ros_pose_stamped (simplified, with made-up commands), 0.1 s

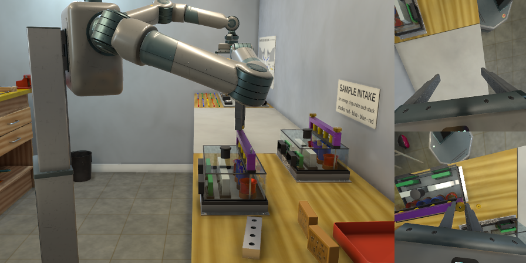R 521 -217 199, 0 0 -100, 70 71 0, 29. L 749 276 327, 0 0 -100, -89 46 0, 128. Base. Camera -164 -1388 483, 39 89 -22, 92 -40 0
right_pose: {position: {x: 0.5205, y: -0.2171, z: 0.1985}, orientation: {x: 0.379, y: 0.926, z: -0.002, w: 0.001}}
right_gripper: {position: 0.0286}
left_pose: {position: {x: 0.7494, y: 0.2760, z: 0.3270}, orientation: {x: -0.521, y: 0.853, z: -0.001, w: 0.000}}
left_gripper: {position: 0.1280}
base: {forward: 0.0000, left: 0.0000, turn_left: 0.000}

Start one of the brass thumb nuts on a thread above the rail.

right_pose: {position: {x: 0.5209, y: -0.2177, z: 0.1966}, orientation: {x: 0.379, y: 0.925, z: -0.003, w: 0.001}}
right_gripper: {position: 0.0416}
left_pose: {position: {x: 0.7495, y: 0.2757, z: 0.3271}, orientation: {x: -0.521, y: 0.853, z: -0.001, w: 0.000}}
base: {forward: 0.0001, left: -0.0001, turn_left: 0.000}
